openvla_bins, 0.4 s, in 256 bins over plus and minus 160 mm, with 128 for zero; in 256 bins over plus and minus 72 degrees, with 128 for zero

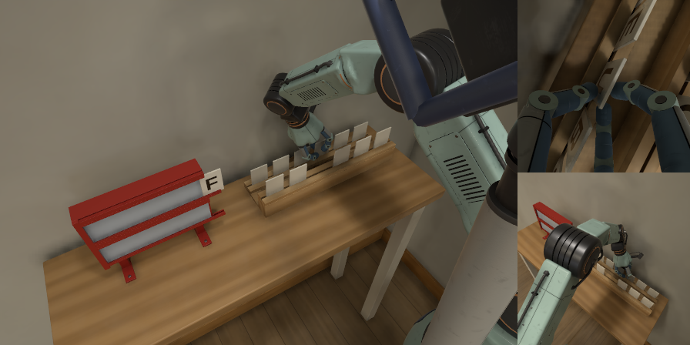R 166 -66 1025, 44 44 78, 47 63 -62, 16, tips 0 -16 147, 14 8 147, -14 8 147. Base. Camera 765, -5 -68 -73

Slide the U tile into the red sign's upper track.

131 131 136 128 128 128 3 128 132 128 123 126 128 133 125 128 128 128 128
